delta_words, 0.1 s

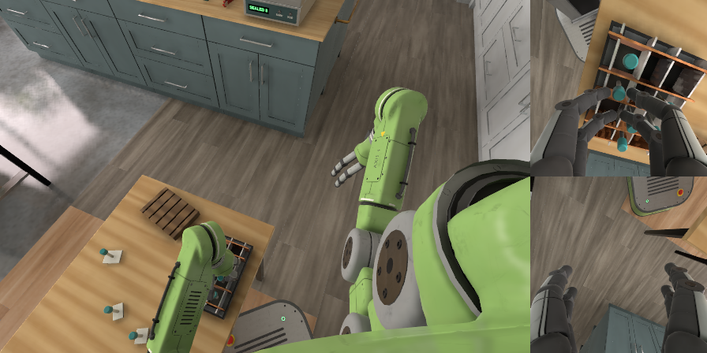R 276 621 398, 0 100 0, -99 0 -14, 126, tips 18 -74 147, 18 74 147, -18 74 147, -18 -74 147. L -126 768 164, 0 100 0, -100 0 5, 21, tips 18 18 147, 18 -19 147, -18 -10 144, -18 10 144. Base. Camera 1594, 0 84 54, 100 0 0

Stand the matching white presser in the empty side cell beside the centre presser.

R right 0 L up 5 tipaway 0 open 1t500500500i500500500m500493502r500507502 B500500500
